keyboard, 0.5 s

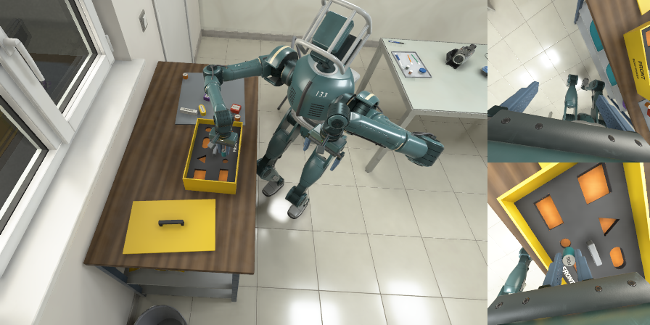R -48 973 742, 0 100 1, -95 0 30, 23. L 306 784 582, 0 100 0, -71 0 71, 110. Base. Camera 1107, 3 82 57, 100 -4 0

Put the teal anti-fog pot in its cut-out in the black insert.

R> d4 f18 s8 x5
